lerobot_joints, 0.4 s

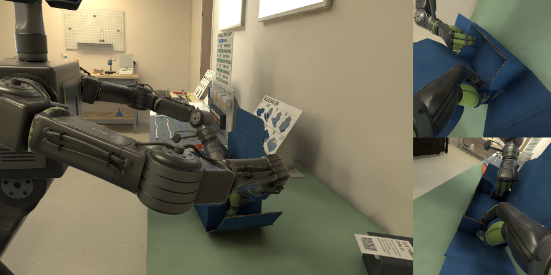R joints 74 31 -89 69 127 -65 -62, 488 -73 46, -24 13 -96, 1 99 13, 0, tips 13 39 123, 23 51 124, 8 52 126, -10 43 56, -22 41 51. L joints 71 49 -85 96 91 -43 -54, 522 145 48, 35 3 -94, -4 100 1, 0, tips 16 -37 124, 24 -54 126, 5 -50 125, -10 -43 56, -22 -41 51. Torso joints 454. Base. Camera 273 -841 473, 19 95 -26, 98 -18 4
{"right_j1.pos": 74.3, "right_j2.pos": 31.2, "right_j3.pos": -88.6, "right_j4.pos": 69.1, "right_j5.pos": 126.5, "right_j6.pos": -65.0, "right_j7.pos": -61.9, "right_grip.pos": 0, "right_thumb_x.pos": 13.3, "right_thumb_y.pos": 38.9, "right_thumb_z.pos": 123.3, "right_index_x.pos": 23.1, "right_index_y.pos": 50.5, "right_index_z.pos": 124.1, "right_middle_x.pos": 8.4, "right_middle_y.pos": 51.7, "right_middle_z.pos": 125.6, "right_ring_x.pos": -10.2, "right_ring_y.pos": 42.8, "right_ring_z.pos": 55.6, "right_little_x.pos": -21.7, "right_little_y.pos": 41.3, "right_little_z.pos": 50.6, "left_j1.pos": 71.3, "left_j2.pos": 48.7, "left_j3.pos": -84.9, "left_j4.pos": 95.8, "left_j5.pos": 91.0, "left_j6.pos": -43.4, "left_j7.pos": -54.3, "left_grip.pos": 0, "left_thumb_x.pos": 16.4, "left_thumb_y.pos": -37.4, "left_thumb_z.pos": 124.5, "left_index_x.pos": 23.6, "left_index_y.pos": -54.1, "left_index_z.pos": 126.3, "left_middle_x.pos": 5.0, "left_middle_y.pos": -50.0, "left_middle_z.pos": 124.6, "left_ring_x.pos": -10.1, "left_ring_y.pos": -43.2, "left_ring_z.pos": 55.6, "left_little_x.pos": -21.8, "left_little_y.pos": -41.3, "left_little_z.pos": 51.4, "t1.pos": 453.9, "forward.pos": 0.0, "left.pos": 0.0, "turn_left.pos": 0.0}

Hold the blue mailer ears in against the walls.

{"right_j1.pos": 74.0, "right_j2.pos": 30.8, "right_j3.pos": -89.1, "right_j4.pos": 68.6, "right_j5.pos": 126.1, "right_j6.pos": -64.9, "right_j7.pos": -61.4, "right_grip.pos": 0, "right_thumb_x.pos": 16.9, "right_thumb_y.pos": 57.8, "right_thumb_z.pos": 115.5, "right_index_x.pos": 20.8, "right_index_y.pos": 39.9, "right_index_z.pos": 118.6, "right_middle_x.pos": 5.8, "right_middle_y.pos": 41.4, "right_middle_z.pos": 120.4, "right_ring_x.pos": -10.3, "right_ring_y.pos": 43.2, "right_ring_z.pos": 55.4, "right_little_x.pos": -21.2, "right_little_y.pos": 40.5, "right_little_z.pos": 51.8, "left_j1.pos": 76.9, "left_j2.pos": 50.9, "left_j3.pos": -83.7, "left_j4.pos": 98.2, "left_j5.pos": 95.6, "left_j6.pos": -48.5, "left_j7.pos": -53.2, "left_grip.pos": 35, "left_thumb_x.pos": 15.2, "left_thumb_y.pos": -21.3, "left_thumb_z.pos": 123.8, "left_index_x.pos": 23.5, "left_index_y.pos": -71.7, "left_index_z.pos": 125.1, "left_middle_x.pos": 5.5, "left_middle_y.pos": -69.9, "left_middle_z.pos": 124.8, "left_ring_x.pos": -10.1, "left_ring_y.pos": -40.5, "left_ring_z.pos": 59.9, "left_little_x.pos": -21.8, "left_little_y.pos": -40.3, "left_little_z.pos": 54.3, "t1.pos": 453.1, "forward.pos": 0.0, "left.pos": 0.0, "turn_left.pos": 0.0}
